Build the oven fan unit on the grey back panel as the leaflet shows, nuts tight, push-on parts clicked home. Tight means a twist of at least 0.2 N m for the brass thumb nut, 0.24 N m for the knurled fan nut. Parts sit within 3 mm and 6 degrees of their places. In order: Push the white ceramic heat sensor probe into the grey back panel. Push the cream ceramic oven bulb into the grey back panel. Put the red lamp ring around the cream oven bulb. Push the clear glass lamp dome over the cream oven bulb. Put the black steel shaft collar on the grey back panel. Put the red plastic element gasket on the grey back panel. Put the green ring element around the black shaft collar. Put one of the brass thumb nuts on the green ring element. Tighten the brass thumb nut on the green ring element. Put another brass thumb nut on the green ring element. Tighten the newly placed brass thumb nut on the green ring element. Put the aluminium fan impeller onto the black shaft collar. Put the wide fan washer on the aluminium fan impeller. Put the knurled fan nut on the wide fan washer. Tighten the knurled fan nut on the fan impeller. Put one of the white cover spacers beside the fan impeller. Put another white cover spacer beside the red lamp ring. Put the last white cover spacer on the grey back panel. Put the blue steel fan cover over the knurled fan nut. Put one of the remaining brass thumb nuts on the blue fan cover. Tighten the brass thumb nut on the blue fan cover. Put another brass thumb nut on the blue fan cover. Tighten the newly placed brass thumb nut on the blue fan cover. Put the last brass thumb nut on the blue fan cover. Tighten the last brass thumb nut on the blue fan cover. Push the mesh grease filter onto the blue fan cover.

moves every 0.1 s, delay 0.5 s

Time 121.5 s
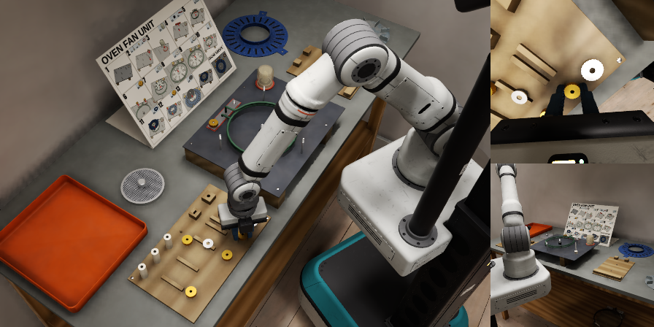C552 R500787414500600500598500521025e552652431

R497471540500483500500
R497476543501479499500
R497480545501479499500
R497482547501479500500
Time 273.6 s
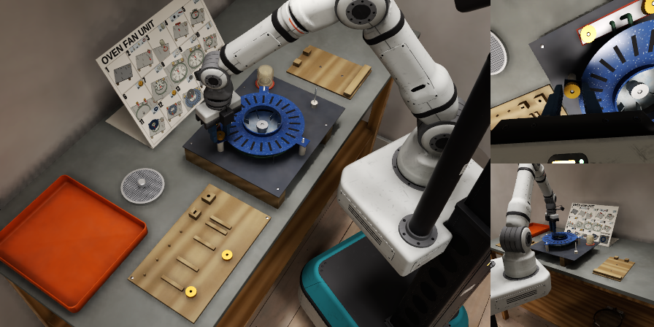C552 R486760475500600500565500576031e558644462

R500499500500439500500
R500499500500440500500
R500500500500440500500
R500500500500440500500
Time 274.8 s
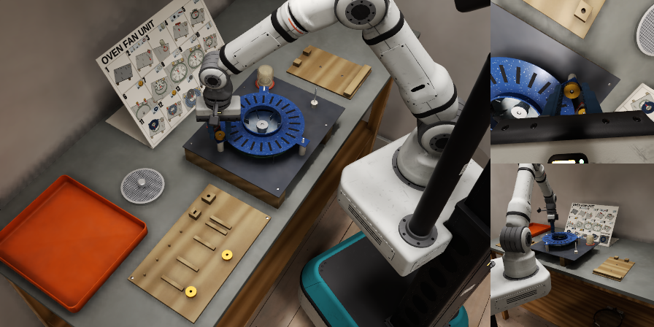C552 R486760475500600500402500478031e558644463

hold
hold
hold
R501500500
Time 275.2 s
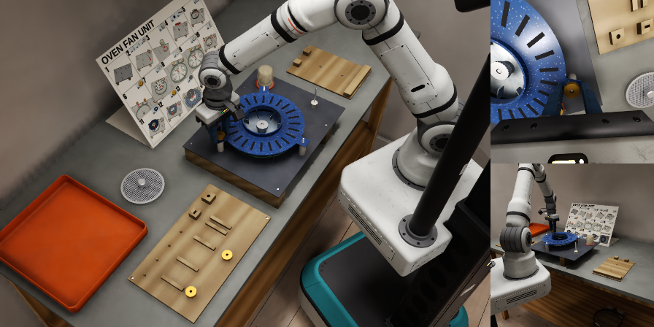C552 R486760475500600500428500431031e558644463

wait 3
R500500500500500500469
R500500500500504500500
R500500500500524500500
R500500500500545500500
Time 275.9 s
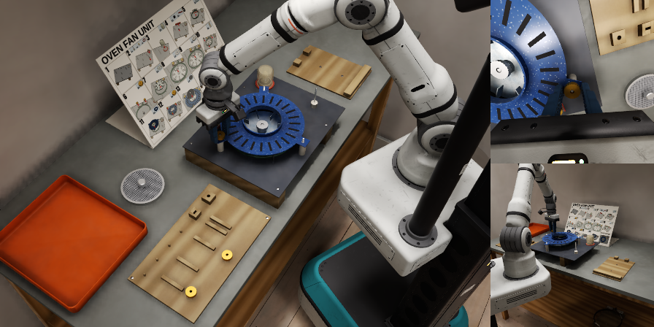C552 R486760475500600500428500431031e558644463

R500500500500558500500
R500500500500560500500
R500500500500561500500
R500499500501560500500
R500499500501560500500
R500499500500560500500
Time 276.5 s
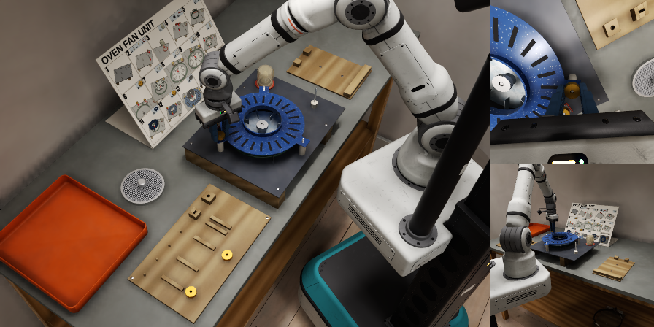C552 R486760475500600500406500465023e558644463

R500499500500561500500
R500499500500561500500
R500499500500561500500
R500499500500560500500
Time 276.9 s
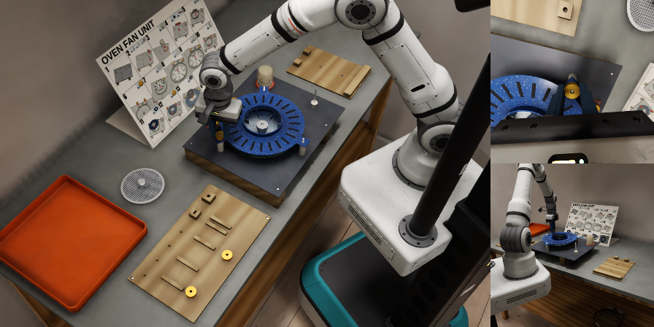C552 R486760475500600500416500554023e558644462

R500499500500560500500
R500499500500561500500
R500499500500561500500
R500499500500560500500
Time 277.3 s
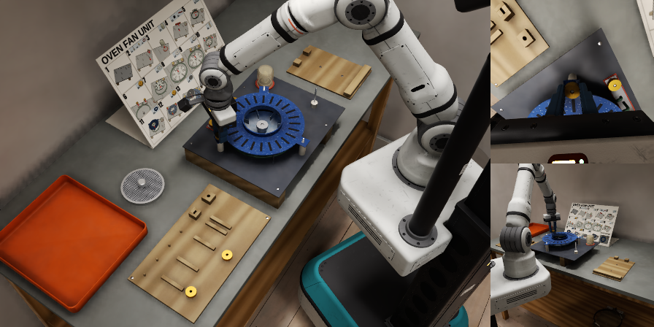C552 R486760475500600500484500599023e558644463

R500499500500560500500
R500499500501561500500
R500499500501561500500
R500499500500560500500
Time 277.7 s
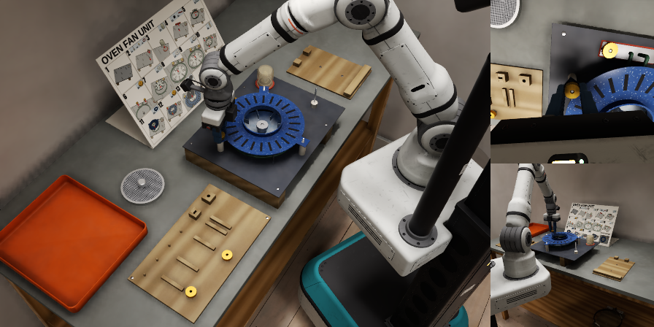C552 R486760475500600500554500584023e558644463

R500499500500560500500
R500499500500561500500
R500499500500561500500
R500499500500560500500
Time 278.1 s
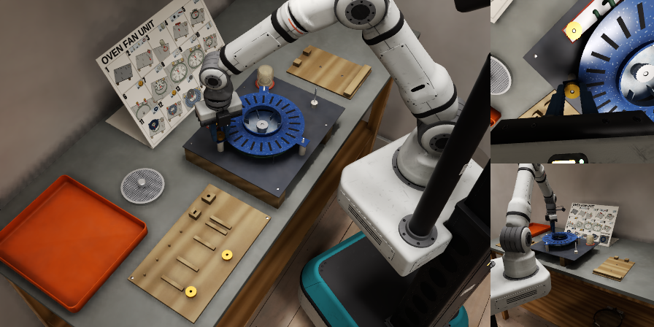C552 R486760475500600500599500516023e558644462

R500499500500560500500
R500499500500557500500
R500499500500538500500
hold
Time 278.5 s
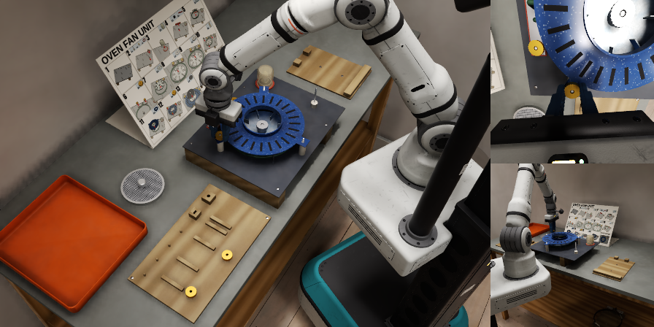C552 R486761475500600500571500430023e558644463

hold
hold
hold
hold
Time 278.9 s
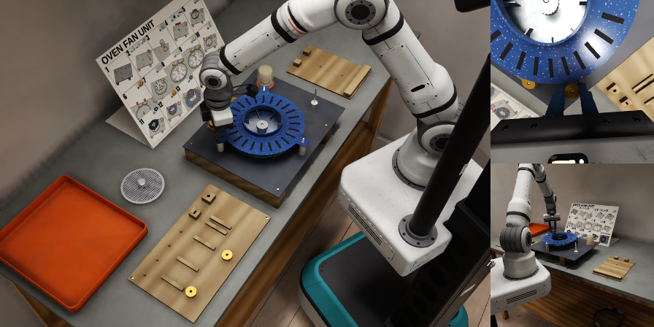C552 R486761475500600500510500401023e558644463

R500498500
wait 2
R500498500500500500510
R500498500500496500508
R500498500500477500500
R500498500500456500500
R500500500500444500500
R500500500500442500500
R501500500500442500500
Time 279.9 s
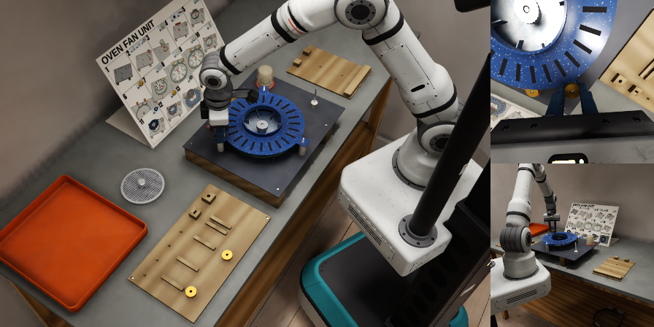C552 R486761475500600500505500400023e558644463

R501500500500441500500
R500500500500441500500
R500500500500442500500
R500500500500442500500
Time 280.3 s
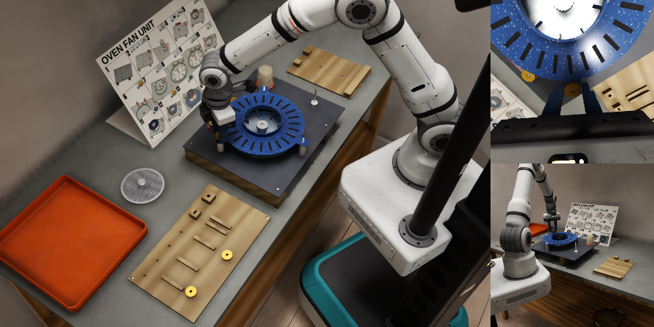C552 R486760475500600500568500426031e558644462

R500500499500442500500
R500500500500441500500
R500500500500441500500
R501500500500442500500
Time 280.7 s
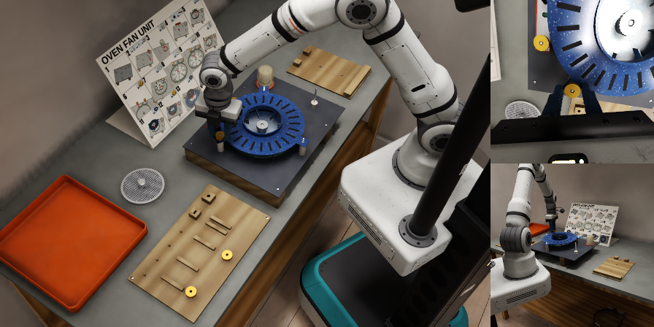C552 R486760475500600500599500488031e558644462

R500500500500442500500
R500500500500442500500
R500500500500441500500
R500499500500441500500
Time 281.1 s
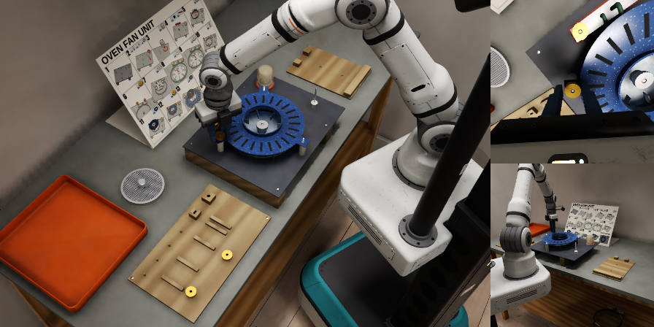C552 R486760475500600500577500564031e558644463

R500499500501442500500
R500499500501442500500
R501500500500442500500
R500500500500441500500
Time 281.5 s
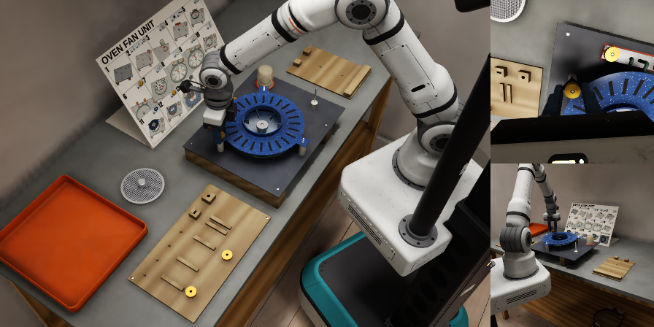C552 R486760475500600500498500600031e558644463

R500500500500442500500
R500500500500442500500
R500500500500442500500
R500500500500441500500
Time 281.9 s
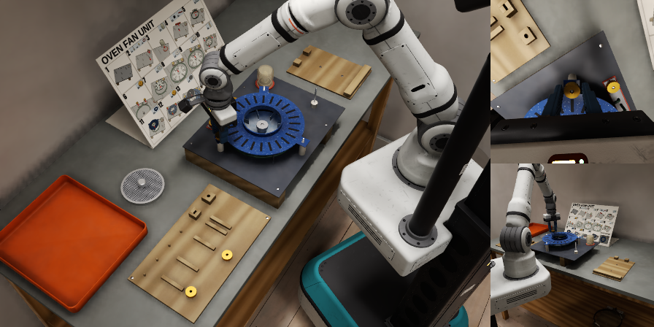C552 R486760475500600500433500575031e558644462

R500500500500441500500
R500500500500442500500
R500499500500445500500
R500499500500464500500
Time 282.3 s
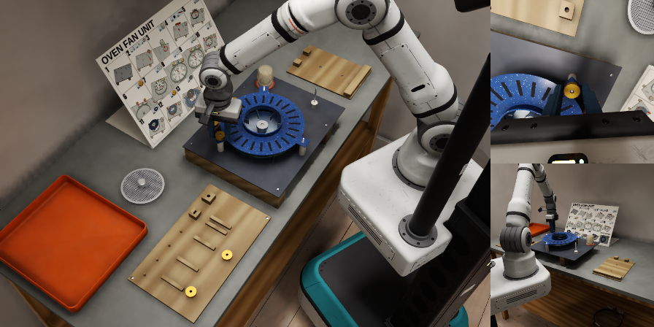C552 R486760475500600500400500504031e558644462

R500500500500485500500
R501500500
R500500500500500500500
hold
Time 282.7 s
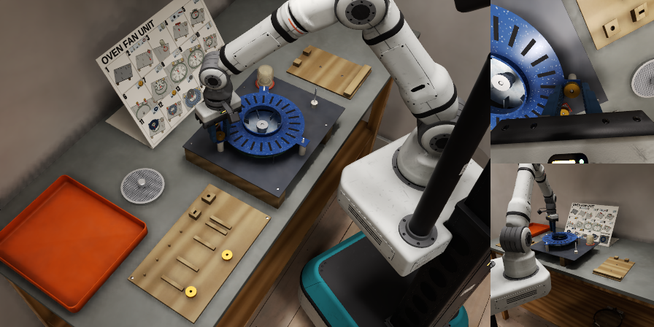C552 R486760475500600500428500431031e558644462

R500500500500500500469
R501500500500501500500
R501500500500513500500
R500499500500534500500
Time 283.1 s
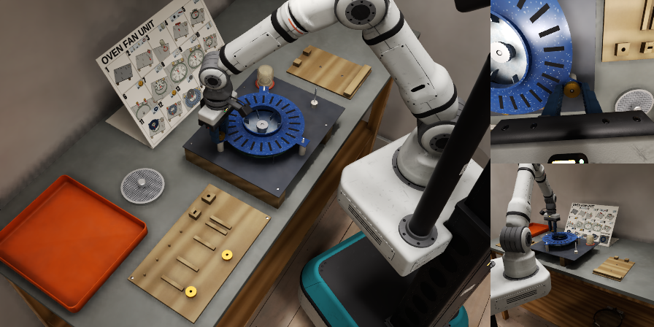C552 R486760475500600500446500416031e558644462

R500500500500550500500
R500500500500556500500
R500499500500557500500
R500499500500557500500
R500499500500557500500
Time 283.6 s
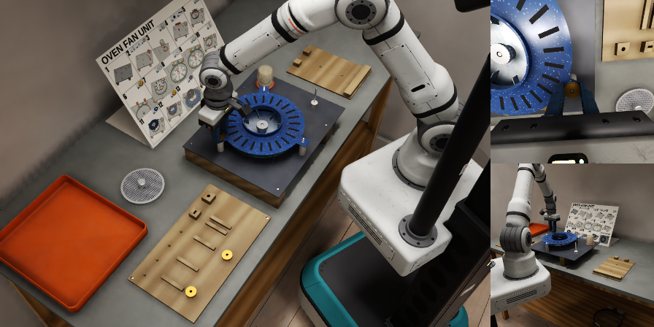C552 R486760475500600500430500429023e558644462

R500499500500557500500
R500499500500557500500
R500499500500557500500
R500499500500557500500
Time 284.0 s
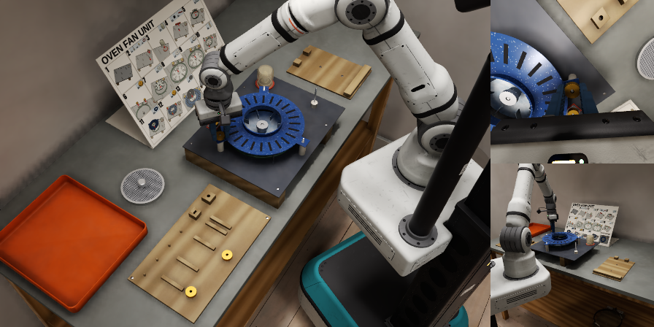C552 R486760475500600500401500489023e558644463

R500499500500557500500
R500499500500557500500
R500499500500557500500
R500499500500557500500
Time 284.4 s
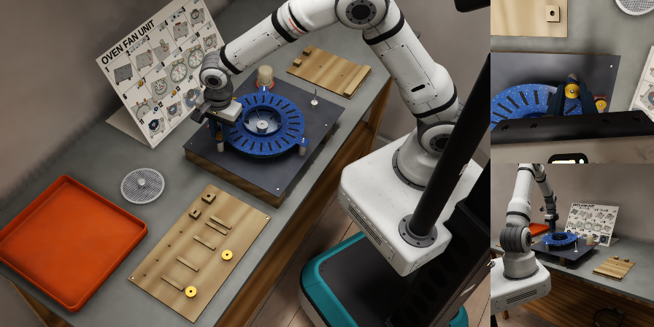C552 R486760475500600500422500562023e558644463

R500499500500557500500
R500499500500557500500
R500499500500557500500
R500499500500557500500
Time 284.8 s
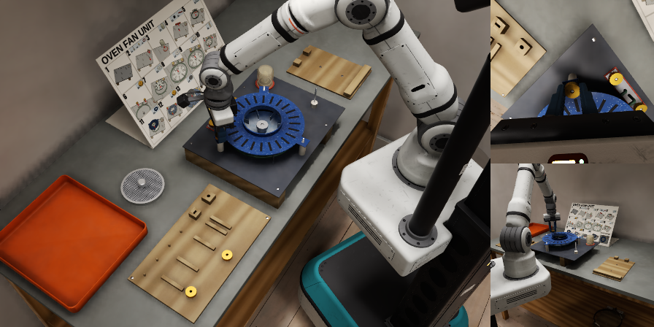C552 R486760475500600500499500600023e558644462

R500499500500557500500
R500499500500557500500
R500499500500558500500
R500499500500558500500
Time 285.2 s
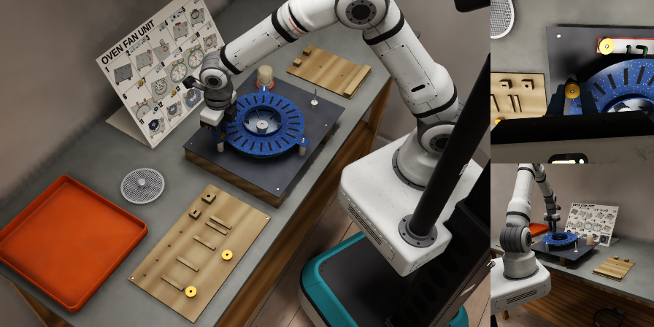C552 R486760475500600500570500572023e558644462

R500499500500558500500
R500499500500547500500
R500499500500526500500
R500499500500509500500
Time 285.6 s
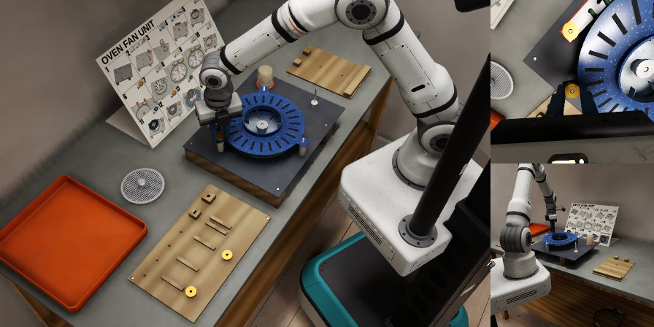C552 R486760475500600500599500512023e558644462

hold
hold
R500499500500508500500
R500499500500514500500
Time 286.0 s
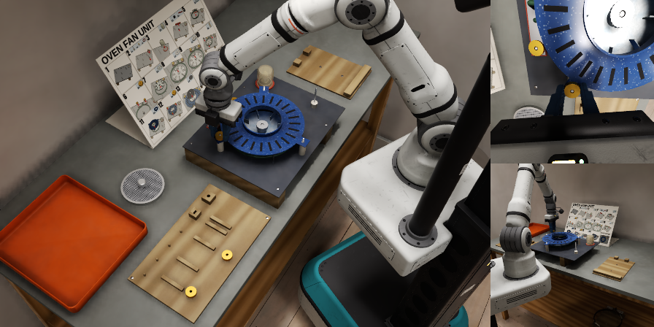C552 R486760475500600500584500446025e558644462

R500499500500512500500
hold
hold
R500500500500500500510
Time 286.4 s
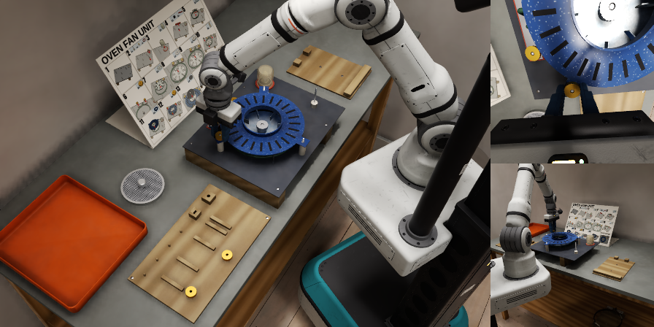C552 R486760475500600500582500443025e558644462

hold
hold
hold
hold
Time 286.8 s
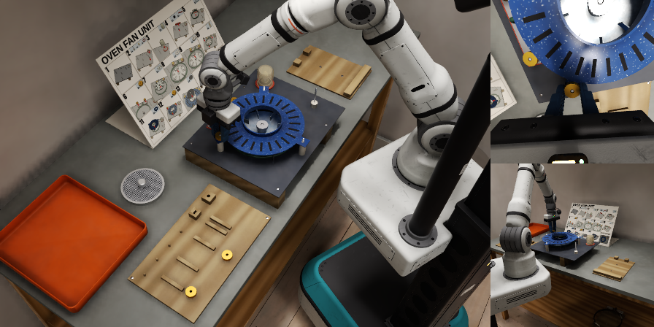C552 R486760475500600500574500433024e558644462

hold
hold
hold
hold
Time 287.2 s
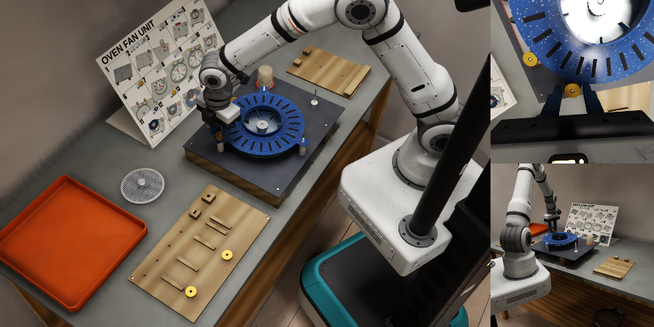C552 R486760475500600500574500433034e558644463

hold
R500491498
R501483495500499500504
R502481484500497501500
R503487472500494500500
R503495462500489500500
R503502458500484500500
R504508456500481500500
R504511456500480500500
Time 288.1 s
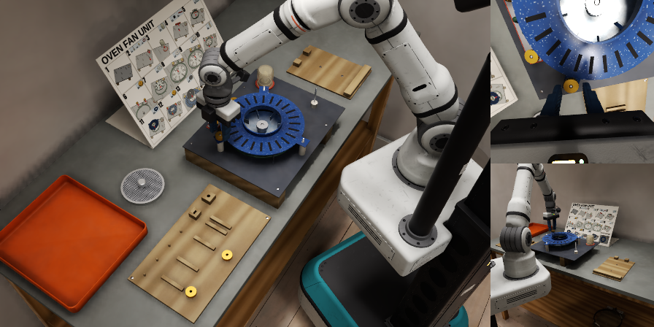C552 R486755472500600500575500434038e561642461

R504513457500480500500
R504514458500480500500
R504515458499480500500
R503516458499480500500
